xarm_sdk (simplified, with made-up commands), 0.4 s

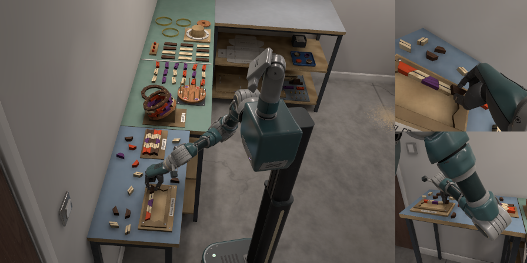R 469 -122 49, 14 12 -98, 96 -27 10, 7, tips 16 31 124, 16 59 126, 7 45 62, -10 43 56, -22 42 51. Base. Camera 570 1023 1433, -18 -72 -67, -98 20 5
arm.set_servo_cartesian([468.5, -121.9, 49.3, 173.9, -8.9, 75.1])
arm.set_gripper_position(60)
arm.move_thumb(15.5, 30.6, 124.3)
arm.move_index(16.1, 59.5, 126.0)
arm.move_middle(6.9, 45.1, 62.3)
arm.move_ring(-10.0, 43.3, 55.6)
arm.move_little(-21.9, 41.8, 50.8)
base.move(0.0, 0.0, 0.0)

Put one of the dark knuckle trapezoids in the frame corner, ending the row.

arm.set_servo_cartesian([468.2, -120.4, 39.0, 174.0, -8.9, 75.1])
arm.set_gripper_position(0)
arm.move_thumb(17.0, 42.5, 121.2)
arm.move_index(17.8, 47.4, 122.1)
arm.move_middle(6.9, 45.2, 62.1)
arm.move_ring(-10.2, 43.6, 55.4)
arm.move_little(-21.5, 41.8, 50.8)
base.move(-0.1, 0.1, 0.0)
